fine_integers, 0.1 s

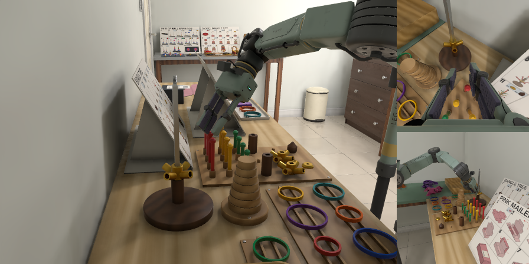R 635 -345 150, 69 6 -72, 11 -99 2, 28. Base. Camera 1105 224 399, -57 -75 -34, -80 60 0
63523,-34498,15002,-28902,-1633,-11618,2821,0,0,0

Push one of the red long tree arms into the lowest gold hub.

59904,-35507,13979,-28497,-416,-13294,2822,0,1,-1
